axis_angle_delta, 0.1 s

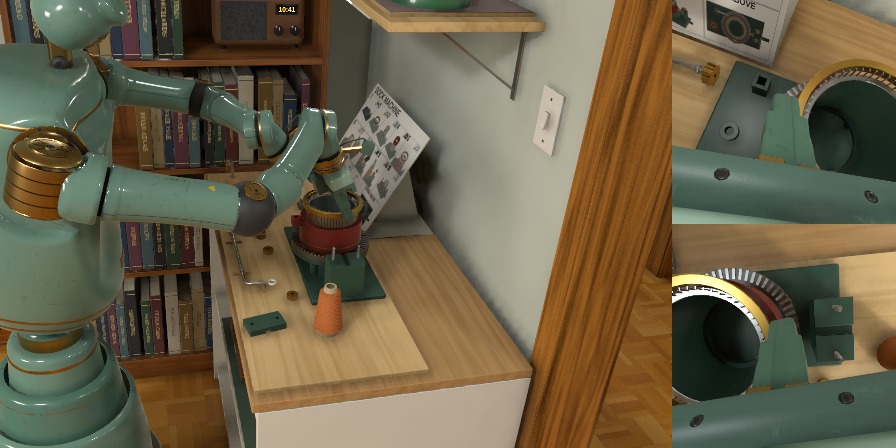R 615 30 181, 35 4 -93, 17 -99 2, 0. L 585 176 182, 68 17 -71, 20 -98 -3, 0. Base. Camera 282 -1269 882, 20 85 -48, 98 -20 6

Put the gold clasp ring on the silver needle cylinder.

right position: -0.3 0.6 -0.9; rotation: 0.89 0.16 0.43 1.2
left position: -0.1 -0.5 -0.9; rotation: -0.82 -0.16 -0.55 1.0
base: 0.0 0.0 0.0
